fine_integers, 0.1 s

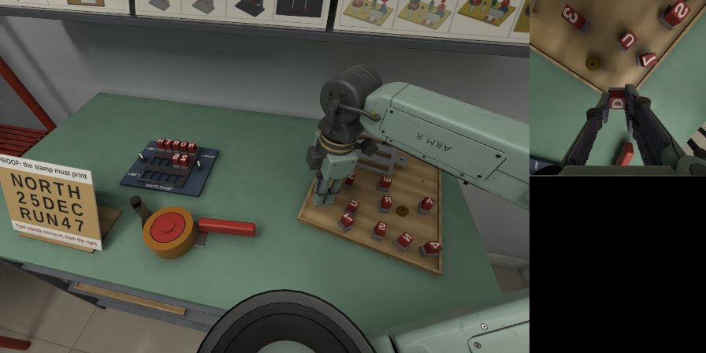R 584 -41 892, 0 0 -100, -92 -39 0, 21. Base. Head 12 49. Camera 232 16 1335, 64 14 -76, 21 -98 0
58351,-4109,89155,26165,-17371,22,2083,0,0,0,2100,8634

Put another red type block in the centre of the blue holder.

58991,-394,91155,28089,-14053,24,1534,-4,0,0,2104,8626
